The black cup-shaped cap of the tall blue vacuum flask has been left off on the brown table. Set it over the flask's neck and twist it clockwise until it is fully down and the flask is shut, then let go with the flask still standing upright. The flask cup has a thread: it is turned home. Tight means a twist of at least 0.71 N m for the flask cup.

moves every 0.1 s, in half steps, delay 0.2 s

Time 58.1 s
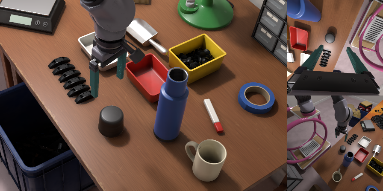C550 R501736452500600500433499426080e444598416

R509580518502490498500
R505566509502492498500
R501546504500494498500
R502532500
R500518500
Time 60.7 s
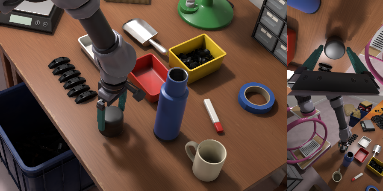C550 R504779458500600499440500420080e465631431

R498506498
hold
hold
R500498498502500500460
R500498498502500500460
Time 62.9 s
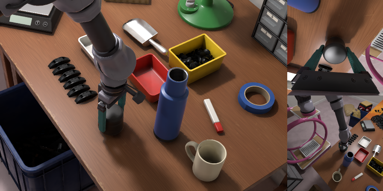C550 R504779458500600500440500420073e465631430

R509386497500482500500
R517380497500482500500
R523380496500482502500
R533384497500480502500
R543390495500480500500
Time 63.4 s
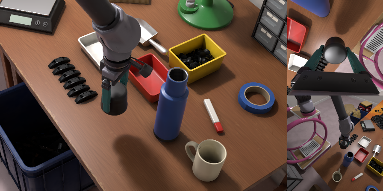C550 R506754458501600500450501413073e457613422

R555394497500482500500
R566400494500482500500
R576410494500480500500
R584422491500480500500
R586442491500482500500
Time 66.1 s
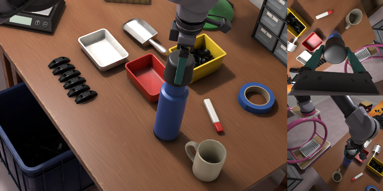C550 R545721456500600499484499401073e467620412

R498520500
R498532498
R498536498
R500540498
R500538498
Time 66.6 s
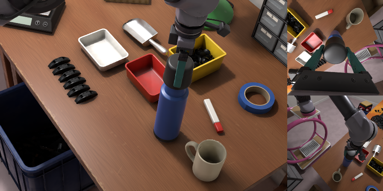C550 R545725456500600499484499401073e468622413

R500528498
R498518498502502498500
R498514498500522498500
R498514498500548498500
R498514498500580500500
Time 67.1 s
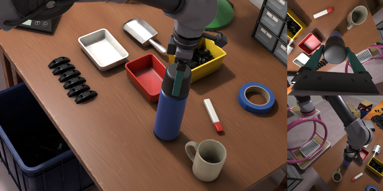C550 R545733456500600500484500401073e470625413

R498516498500602500500
R498516498500614500500
R496516497500618500500
R496516497500618500500
R496516497500616500500
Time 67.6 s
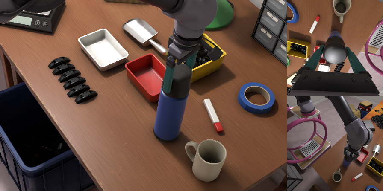C550 R545733456500600500424500435073e468625418

R498516498500616500500
R496516497500618500500
R496516497500618500500
R496516499500618500500
R498516500500618500500
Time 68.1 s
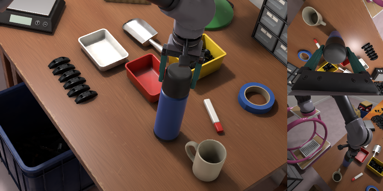C550 R545733456500600500405500532073e463625427

R498516500500618500500
R498516498500618500500
R498516498500618500500
R498516498500618500500
R498516498500618500500
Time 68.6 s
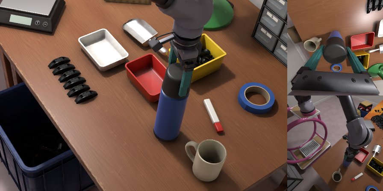C550 R545733456500600500479500598073e459628437

R498516498500618500500
R498516498500616500500e487540543
R498516498500618500500
R498516498500618500500
R501516496500618500500
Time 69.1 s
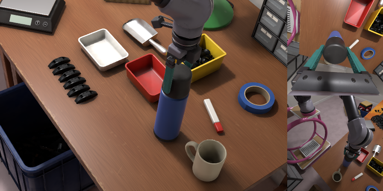C550 R545733457500600500573500569073e455634446

R501516496500618500500
R501516496500618500500
R499516496500618498500
R499516496500618498500
R501516494500614500500
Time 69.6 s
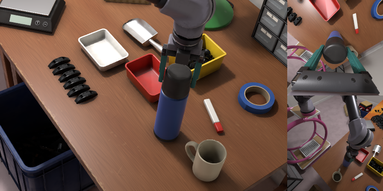C550 R545733457500600500596500473073e452643454

R501516494500598500500
R499516496500576498500e495542519
R499516496500546498500
hold
hold
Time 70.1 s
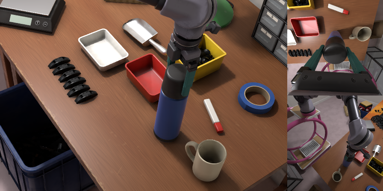C550 R545733457500600500539500408073e450652459

hold
R499506496
R498500498500502498510
R500498498
R500498498500500500500
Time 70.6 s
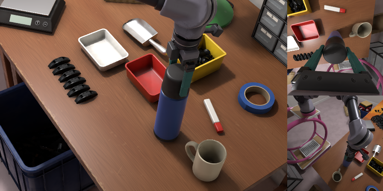C550 R545733457500600500532500405073e450653459

hold
hold
R498496498500500498500
R498494498
R498482498
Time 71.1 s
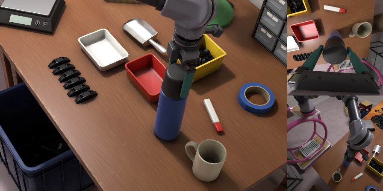C550 R545734457499600500531500405080e450653459

R496466497
R496448497
R498442498
R501450496
R498462498
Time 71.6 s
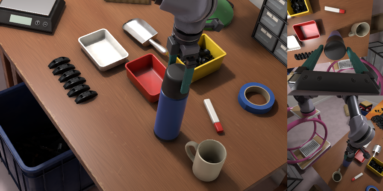C550 R545728457500600500532500405080e449649459

R498480498
hold
hold
R498498498500500500470
hold
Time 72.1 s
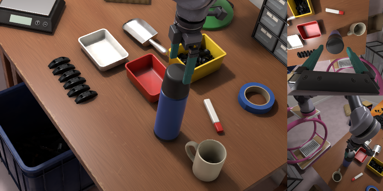C550 R545720457500600500531500405080e449645458

hold
hold
hold
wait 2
R500508498
R500518498
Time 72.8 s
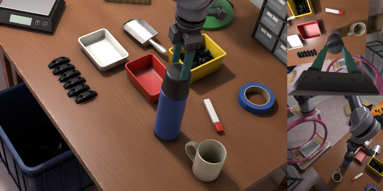C550 R545720457500600500531500405050e448645458

R498526498
R498530498
R498542498
R498548498500502502500
R498550498500516502500
